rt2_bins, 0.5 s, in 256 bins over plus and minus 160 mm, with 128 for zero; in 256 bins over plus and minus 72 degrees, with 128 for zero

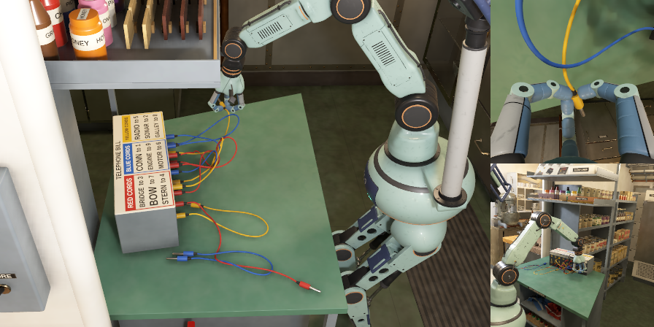R 523 -146 116, 13 -11 -99, 89 -42 16, 6, tips 0 -8 130, 10 11 133, -10 -2 129. Base. Camera 521 1277 1112, -4 -76 -65, -100 3 2

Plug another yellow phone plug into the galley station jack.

0 166 157 131 131 101 197 255 128 128 128 128 128 128 128 128 128 128 128 128
